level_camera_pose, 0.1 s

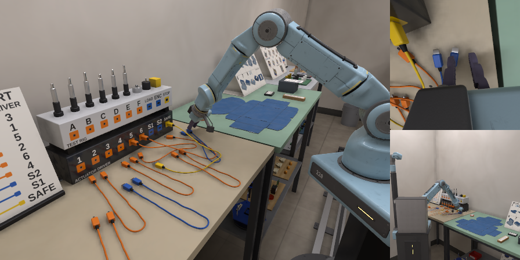R -15 436 1002, -39 87 31, 63 0 78, 24. Base. Camera 1325, 0 41 91, 100 -1 0
R496609501461587531563500578024 B500500500

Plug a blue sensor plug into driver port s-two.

R497608501461587531563500578024
